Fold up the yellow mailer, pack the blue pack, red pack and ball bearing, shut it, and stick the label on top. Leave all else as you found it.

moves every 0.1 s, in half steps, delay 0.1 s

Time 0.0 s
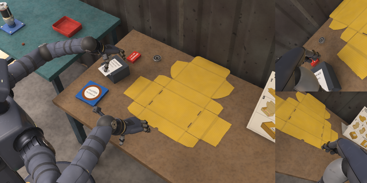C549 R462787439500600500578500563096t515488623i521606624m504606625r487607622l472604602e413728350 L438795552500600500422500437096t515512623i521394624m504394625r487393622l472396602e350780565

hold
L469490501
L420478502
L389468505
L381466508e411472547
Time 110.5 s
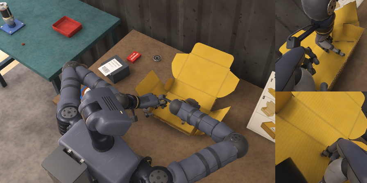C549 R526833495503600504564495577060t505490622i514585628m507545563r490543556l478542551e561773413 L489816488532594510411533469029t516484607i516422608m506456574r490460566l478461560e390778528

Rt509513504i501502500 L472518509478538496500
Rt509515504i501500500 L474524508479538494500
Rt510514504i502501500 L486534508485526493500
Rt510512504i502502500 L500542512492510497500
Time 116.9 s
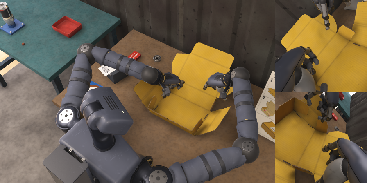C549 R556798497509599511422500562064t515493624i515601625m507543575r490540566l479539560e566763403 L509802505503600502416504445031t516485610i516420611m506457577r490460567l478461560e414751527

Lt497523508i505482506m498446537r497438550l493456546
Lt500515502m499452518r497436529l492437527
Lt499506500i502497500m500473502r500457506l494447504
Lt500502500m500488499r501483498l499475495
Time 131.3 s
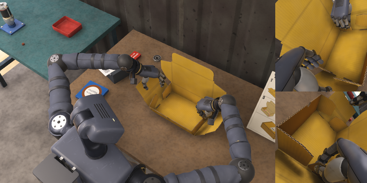C549 R544826485509599512421499561000t517540623i520551624m508550625r488549621l473548609e562776389 L484800517509600502401509487057t515489625i521417626m504417625r488417622l472415609e377758520

L428494573499554496500e454520486
L430498573497554495500
L433504572497554495500
L435514572497554495500
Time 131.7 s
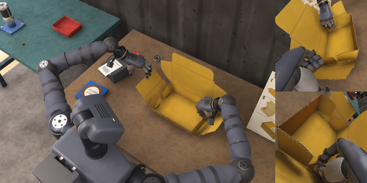C549 R544826485509599512421499561000t517540623i520551624m508550625r488549621l473548609e562776389 L468797532513599497405513527057t515489625i521417626m504417625r488417622l472415609e366763517

L437520568497552495500
L462518544498534498500
L489510516500514502500
hold
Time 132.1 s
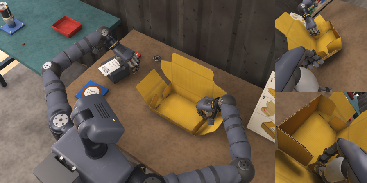C549 R544826485509599512421500561000t517540623i520551624m508550625r488549621l473548609e562776389 L455799545516598490420519557057t515489625i521417626m504417625r488417622l472415609e370767519

hold
hold
hold
L508506503
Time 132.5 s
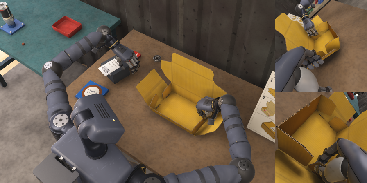C549 R544826485509599512421499561000t517540623i520551624m508550625r488549621l473548609e562776389 L454799545514598490421517559057t515489625i521417626m504417625r488417622l472415609e370767519

L509508506
L509508508
hold
hold
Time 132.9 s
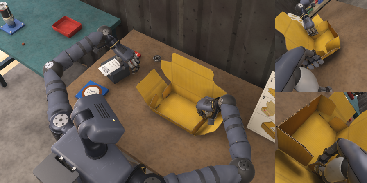C549 R544826485509599512421499561000t517540623i520551624m508550625r488549621l473548609e562776389 L455800545514598490421517559057t515489625i521417626m504417625r488417622l472415609e371767519

hold
L515524505493502493500
L525546506487504483500e513522504
L529556507483504481500
L529554507485504481500
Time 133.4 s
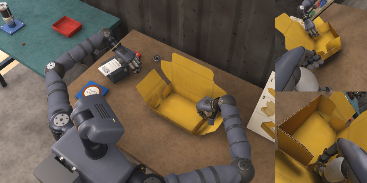C549 R544826485509599512421499561000t517540623i520551624m508550625r488549621l473548609e562776389 L457805545520597485423525559057t515489625i521417626m504417625r488417622l472415609e373769520

L532552505485504481500
L535548500485502483500
L541528487488502486500e522542500
L545506475492500488500e511540496
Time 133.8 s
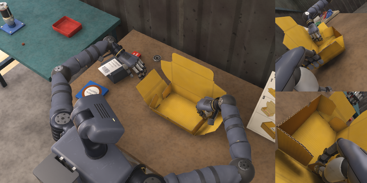C549 R544826485509599512421499561000t517540623i520551624m508550625r488549621l473548609e562776389 L464815545533590473430543557057t515489625i521417626m504417625r488417622l472415609e379778521

L546496469492500490500
L546494467493500493500
L548496468493500493500e513522498
L548496468493500493500e516524499
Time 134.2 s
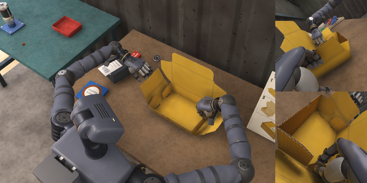C549 R544826485509599512421499561000t517540623i520551624m508550625r488549621l473548609e562776389 L473815538540586467434551554057t515489625i521417626m504417625r488417622l472415609e381784520

L546498469493500493500
L546498469493500493500
L548502468493500493500e517526495
L548508468493500493500m500499500e519532493
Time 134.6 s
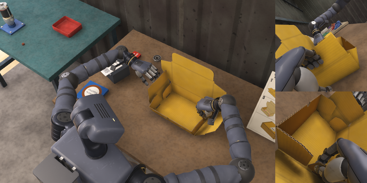C549 R544826485509599512421499561000t517540623i520551624m508550625r488549621l473548609e562776389 L483813530545581463437558552057t515489625i521417626m504418625r488417622l472415609e385788519

L546516469
L546522469i500499500
L549526466503500505500i500497500
L548530468508500510500i500497500
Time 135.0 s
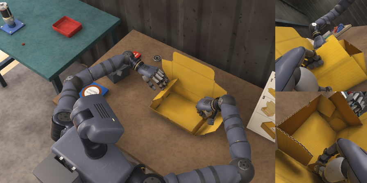C549 R544826485509599512421500562000t517540623i520551624m508550625r488549621l473548609e562776389 L492815523548578461439562550055t515489625i521420625m504418625r488417622l472415609e389794518

L537532476512500514500i500498500
L523534486511500516500m500497502
L511528496508500514500
Li500501500
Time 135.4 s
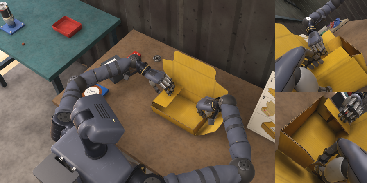C549 R544826485509599512421499562000t517540623i520551624m508550625r488549621l473548609e562776389 L499819518543584466435554553058t515489625i521416625m504415624r488417622l472415609e393793519

Lm500502501
Lm500503501
Lt500496500m500500501r500504500l500505500
L506522499508500514500t500495500i500501500r500505500l500506500
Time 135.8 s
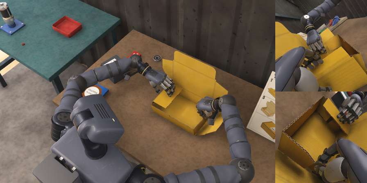C549 R544826485509599512421499562000t517540623i520551624m508550625r488549621l473548609e562776389 L499819517541585467434553554059t515489625i521416625m504414625r488417622l473415609e394793519

L509528495514500523500i500500501r500505500l500506500
L509536495518500525500t500496500i500501500m500501500r499500500l500506500
L509544497518500525500t500496500i500501500l500506500e515474507
L506552499516500527500i500501500m500500501r500499500l500506500
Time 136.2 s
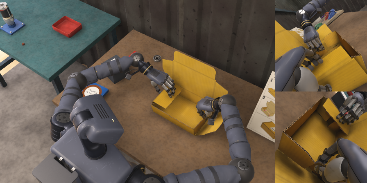C549 R544826485509599513421500562000t517540623i520551624m508550625r488549621l473548609e562776389 L499818517534591476430542557056t515485625i521414625m504412625r488419621l472423609e395789520

L504558499517502531500t500496500i500501501m500500501l500506500
L504566499517502531500t500496500i500502501l500506500
L504572501517500531500t500496500i500503501m500501502r500500501l500505500
L502578500517500533500t500496500i500502501m500501502r500500501l500505500
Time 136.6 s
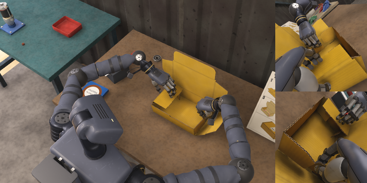C549 R544825485510599513421500562000t517540623i520551624m508550625r488549621l473548609e562776389 L499818517525595483426530560056t515481625i521410625m504409623r488417621l472431609e397784521

L502582502518502536500t500496500m500501502l500505500
R509510508500500502500 L511510508500500502500t500496500l500505500
Lt500496500i500503501r500501500l500505500
Lt500498499i500503500r500499500l500478500
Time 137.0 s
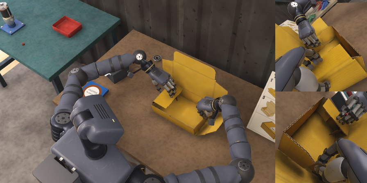C549 R545825486509599513421499562000t517540623i520552625m508550625r488549621l473548609e562776389 L499817518526595483426531560053t515478625i521410625m504409625r488417622l472437609e397783521

Lt500496499i500503500m499502501
R502512500 L500512500
L500512502t501487497i500507500m500504500r500501500
Lt503471491i499516500m500509500r500504500
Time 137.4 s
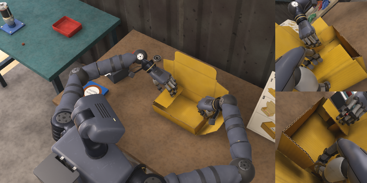C549 R545825486509599513421499562000t517540623i520552625m508550625r488549621l473547609e562776389 L500817518524596485425528560053t515478625i521411625m504409624r487416622l472415609e397783521

L500512502501500504500t505458482i499525498m500514499r500506499
Lr500501500
Li500525497r500497500
L505514497t504462482i500525497m501513499r500498500l500502500
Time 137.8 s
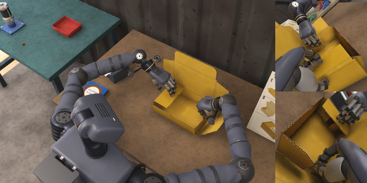C549 R545825486509599513421499562000t517540623i520552625m508550625r488548620l473547609e562776389 L499817519525596484425529560044t515472623i520413625m504412624r488420621l472414609e397783521

R505512497i499479489m497489494 L507514495i500525497m501514499r500506499l500503500
L507512495501502504500t504467485i500523497m500513499r500506499
L505512497498502502500t501489496i500514499m500508500r500502500l501500500
L505514497494502499500t499522505i500501500m500499501r500495501l500498500
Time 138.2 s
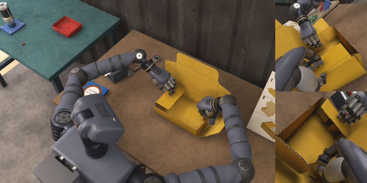C549 R545825486509599513422499562000t518540623i520553625m506549625r489546620l473547609e562776389 L500816519526595483426531560023t516458619i521421625m504420624r488423621l472417609e397783521

Rt502536479i499477488m499491495 L505512495492502499500t499531505i500496500m500496501r500494501
L503510496490502496500t499534504i500493500
L500506500491502494500t500518501i501494501r500498500
R500510502 L495506505491500492500t500505500i500498501e492506499
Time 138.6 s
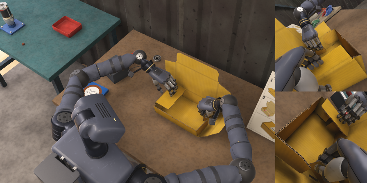C549 R546825486509599513422499562000t518541623i520553625m504549625r489546619l473547609e562776389 L500816517529593476428538558056t515489624i521417625m504417625r487417622l472415609e397786521

L495506507492500490500t500498500
R500508502t501535479i499476487m501490494 L495506507493500491500i500502500
R500500502 L495506507493500491500
R500492502 L492504509492500490500m500502500
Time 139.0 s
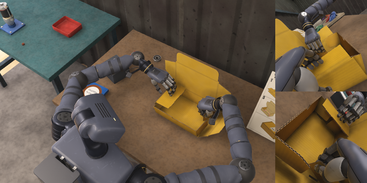C549 R545825486509599513422499562000t518541623i520554625m503549624r489546619l473547609e562776389 L500817518536589470431547556059t515490624i521416626m504415625r487417622l472415609e395788520

R498486502 L493506507492500490500m500503500
R496488501498496500500t500535479m503489493 L495504505495500493500i500501499
R493494505500490500500
R495502505500490500500 Lm500503500
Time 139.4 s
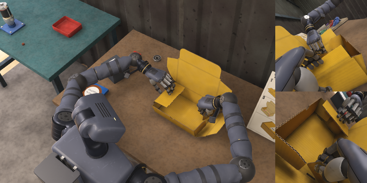C549 R545823486509599512420500560000t518541623i521553625m503549624r489546619l473547609e562775389 L499817519541584466434554553057t515490624i521418625m504416625r487417622l472415609e394792519

R498512502
R498516500t499535480m502490494 Lm500502501
R500520500 Li500499501
R504518503
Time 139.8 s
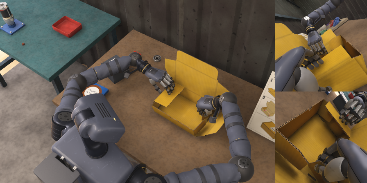C549 R544825486508599513418499558000t518541623i521554625m502548624r489546619l473547609e561776391 L499817519542584466434554553057t515489624i521418625m504417626r487417622l472415609e393792519

Rt498535479i499475486m503489493
R504512501
hold
Rt497535480m501491495 Lm501501499
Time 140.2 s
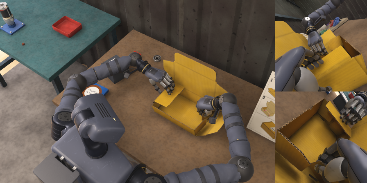C549 R544825487508599513418499558000t518541623i520554625m504548624r489546619l473547609e561777391 L498817519542584466434554553057t515489624i521417626m504417626r487417622l472415609e393792519

L505508497498500500500
L508514489496502497500
Rt497534480m503488493 L510518488
L512520490501502504500
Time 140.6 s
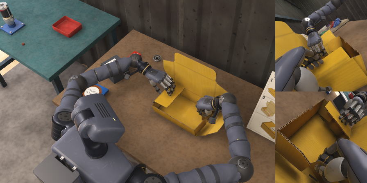C549 R544825487508599513418499558000t517541623i520554625m502548624r489546619l473547609e561777391 L499818517543583465436556553057t515489624i521417626m504418625r487417622l472415609e394793519

L511520494505502509500
Rt496535480m501491495 L509522495507500509500m500501501
R504512501 L507522497505500509500m499502501
Lm499502502
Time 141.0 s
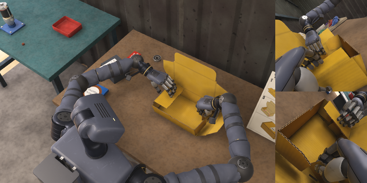C549 R544825487508599513418499558000t517541623i520554625m504549624r489546619l473547609e561777391 L500819517541585467434552554058t515489624i521417626m505416624r487417622l472415609e395793519

Li500501499
Lm499503502
Rt495535479i499474486m502490494
Lm499505501
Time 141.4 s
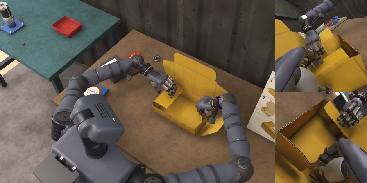C549 R544825487508599513418499558000t517541623i520554625m503548624r489546619l473547609e561777391 L500819516540585467434552554059t515489624i521416625m504414625r487417622l472415609e395792519

Li500502500m500506501
Rt495535480m503488493
Li500501501m500506501
Li500501501m500507501
